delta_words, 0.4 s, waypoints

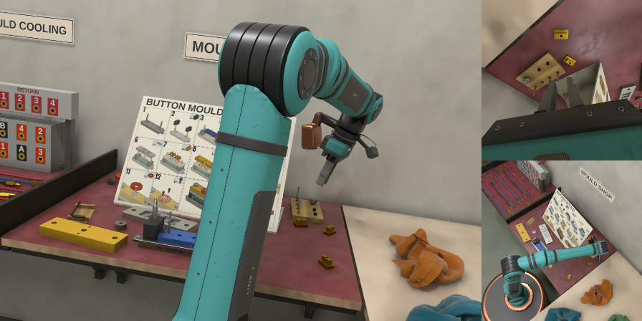R 257 309 1119, -26 96 13, -47 -1 -88, 21. Base. Camera 444, 3 24 97, 99 -11 0

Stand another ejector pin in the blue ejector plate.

R right 23 down 14 away 116 tipnear 2 ccw 4 tipright 4
